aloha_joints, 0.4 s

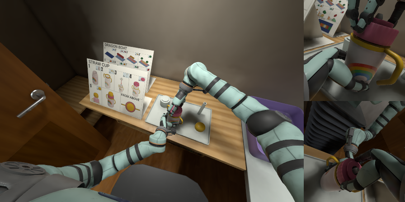R joints 72 25 -53 70 141 -117 -48, 462 -21 138, 0 0 -100, -80 60 0, 62, tips 13 5 105, 18 81 107, 3 78 105. L joints 14 11 -49 102 -25 -63 149, 458 -16 35, 56 -67 -49, -77 -64 0, 64, tips 13 -2 105, 18 -79 106, 4 -79 105. Torso joints 241. Base. Head 14 44. Camera 137 19 600, 60 17 -78, 23 -97 -3
[0.246, 0.196, -0.847, 1.787, -0.435, -1.099, 2.595, 0.80, 0.013, -0.002, 0.105, 0.018, -0.079, 0.106, 0.004, -0.079, 0.105, 1.252, 0.437, -0.925, 1.224, 2.456, -2.048, -0.838, 0.76, 0.013, 0.005, 0.105, 0.018, 0.081, 0.107, 0.003, 0.078, 0.105, 0.241, 0.000, 0.000, 0.000, 0.237, 0.773]

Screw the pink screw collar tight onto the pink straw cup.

[0.246, 0.196, -0.847, 1.786, -0.431, -1.098, 2.594, 0.61, 0.015, -0.037, 0.099, 0.017, -0.054, 0.105, 0.004, -0.066, 0.104, 1.086, 0.593, -0.851, 1.575, 2.031, -1.562, -0.380, 0.58, 0.016, 0.045, 0.095, 0.017, 0.060, 0.108, 0.004, 0.065, 0.104, 0.241, 0.000, 0.000, 0.000, 0.235, 0.773]
